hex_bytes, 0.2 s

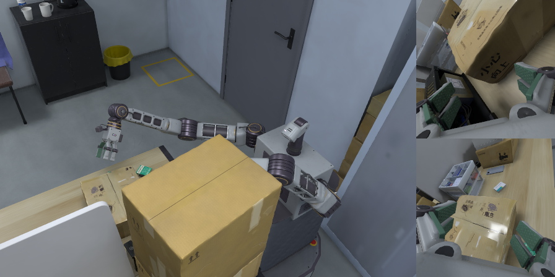R -433 1227 1150, -23 64 -74, -50 57 65, 112. L -171 1373 992, -69 61 -39, -9 46 89, 112. Camera 1468, 2 68 73, 100 -3 0

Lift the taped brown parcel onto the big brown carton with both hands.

78A86F87E80080080000277B86287B800800800000
